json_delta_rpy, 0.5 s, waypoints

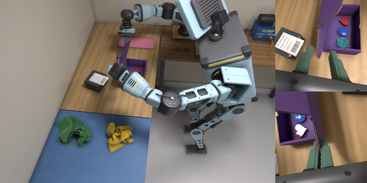R 631 -206 171, 4 49 -87, 100 -8 1, 2. L 644 106 232, 10 -66 -75, -96 14 -26, 34. Base. Camera 448 1000 1207, 6 -61 -79, -100 -6 -3

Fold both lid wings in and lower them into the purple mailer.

{"right": {"position": {"x": -0.1, "y": -0.1, "z": 0.1}, "rotation": {"roll": 0.1, "pitch": 0.0, "yaw": 0.0}, "grip": 0.00}, "left": {"position": {"x": 11.5, "y": 5.6, "z": -5.2}, "rotation": {"roll": 11.1, "pitch": 11.9, "yaw": 6.6}}}
